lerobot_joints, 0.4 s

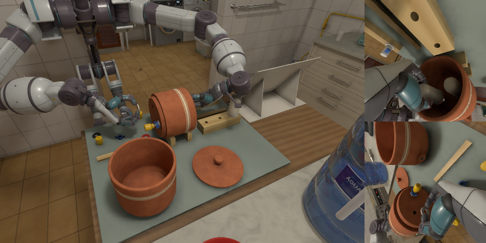R joints 80 43 -67 113 72 -39 136, 682 89 155, 1 100 0, 51 0 -86, 11, tips 24 35 133, 27 78 136, 9 55 82. L joints 108 53 -102 66 156 -100 107, 711 295 153, -14 -98 12, 61 1 80, 41, tips 22 -28 153, 30 -88 154, 5 -90 154. Torso joints 462. Base. Camera 1372 -52 656, -68 35 -64, 44 90 2
{"right_j1.pos": 79.9, "right_j2.pos": 42.8, "right_j3.pos": -67.1, "right_j4.pos": 113.4, "right_j5.pos": 72.3, "right_j6.pos": -38.8, "right_j7.pos": 136.5, "right_grip.pos": 9, "right_thumb_x.pos": 24.2, "right_thumb_y.pos": 34.8, "right_thumb_z.pos": 133.5, "right_index_x.pos": 26.6, "right_index_y.pos": 78.1, "right_index_z.pos": 135.6, "right_middle_x.pos": 8.8, "right_middle_y.pos": 54.9, "right_middle_z.pos": 81.7, "left_j1.pos": 108.4, "left_j2.pos": 53.5, "left_j3.pos": -101.7, "left_j4.pos": 66.3, "left_j5.pos": 155.8, "left_j6.pos": -99.6, "left_j7.pos": 106.8, "left_grip.pos": 34, "left_thumb_x.pos": 21.7, "left_thumb_y.pos": -27.7, "left_thumb_z.pos": 152.9, "left_index_x.pos": 29.7, "left_index_y.pos": -88.0, "left_index_z.pos": 154.4, "left_middle_x.pos": 5.4, "left_middle_y.pos": -89.9, "left_middle_z.pos": 154.5, "t1.pos": 461.6, "forward.pos": 0.0, "left.pos": 0.0, "turn_left.pos": 0.0}

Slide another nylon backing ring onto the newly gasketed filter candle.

{"right_j1.pos": 79.9, "right_j2.pos": 42.8, "right_j3.pos": -67.1, "right_j4.pos": 113.5, "right_j5.pos": 72.4, "right_j6.pos": -38.8, "right_j7.pos": 136.4, "right_grip.pos": 0, "right_thumb_x.pos": 24.3, "right_thumb_y.pos": 37.8, "right_thumb_z.pos": 132.2, "right_index_x.pos": 27.2, "right_index_y.pos": 74.2, "right_index_z.pos": 134.0, "right_middle_x.pos": 8.8, "right_middle_y.pos": 54.9, "right_middle_z.pos": 81.6, "left_j1.pos": 108.5, "left_j2.pos": 53.5, "left_j3.pos": -101.6, "left_j4.pos": 66.5, "left_j5.pos": 155.9, "left_j6.pos": -99.6, "left_j7.pos": 107.1, "left_grip.pos": 21, "left_thumb_x.pos": 22.6, "left_thumb_y.pos": -53.7, "left_thumb_z.pos": 145.9, "left_index_x.pos": 29.1, "left_index_y.pos": -72.0, "left_index_z.pos": 150.4, "left_middle_x.pos": 5.6, "left_middle_y.pos": -80.0, "left_middle_z.pos": 151.6, "t1.pos": 461.7, "forward.pos": -0.1, "left.pos": 0.0, "turn_left.pos": 0.0}
